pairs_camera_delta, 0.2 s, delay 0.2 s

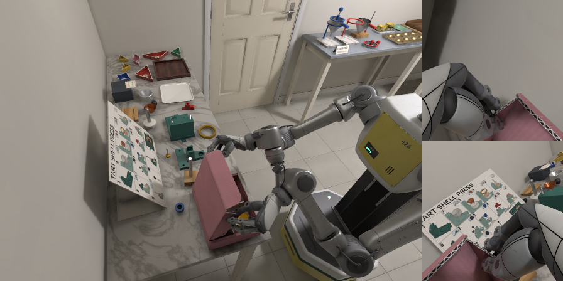R -2 73 864, -66 75 -7, -67 -55 49, 0, tips 17 43 134, 28 59 137, 7 57 135, -11 47 60. L 66 237 710, -88 22 42, 15 -71 69, 0, tips 17 -43 134, 28 -60 137, 7 -58 136, -12 -47 60. Base. Camera 1680, 3 -69 -73

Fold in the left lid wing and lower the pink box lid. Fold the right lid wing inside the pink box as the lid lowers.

R: position x=+10 y=+12 z=+0 rotation rx=-0.4 ry=-0.6 rz=-0.2 thumb thumb_x=+1 thumb_y=+14 thumb_z=-5 index index_x=-4 index_y=-13 index_z=-4 middle middle_x=-1 middle_y=-8 middle_z=-4 ring ring_x=+0 ring_y=+0 ring_z=+0 | L: position x=+4 y=-4 z=+16 rotation rx=+0.3 ry=+0.1 rz=+0.6 grip=-1 thumb thumb_x=+1 thumb_y=-13 thumb_z=-5 index index_x=-4 index_y=+12 index_z=-5 middle middle_x=-1 middle_y=+8 middle_z=-5 ring ring_x=+0 ring_y=+0 ring_z=+0 | base forward=+0 left=+0 turn_left=+0.0
